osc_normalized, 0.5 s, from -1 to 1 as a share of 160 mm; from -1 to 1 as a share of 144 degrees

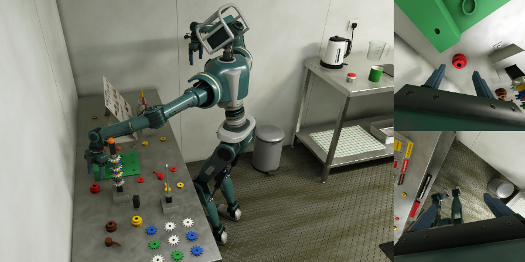R 345 -233 352, 0 0 -100, 0 -100 0, 110. L 377 705 88, 1 26 -97, -100 5 0, 64. Base. Camera -648 1525 1157, 41 -72 -56, -87 -49 0

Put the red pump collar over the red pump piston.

[0.000, 0.000, 0.000, 0.000, 0.000, 0.000, -1.00, -0.011, 0.051, -0.073, 0.001, 0.000, 0.006, -0.16, 0.000, 0.000, 0.000]
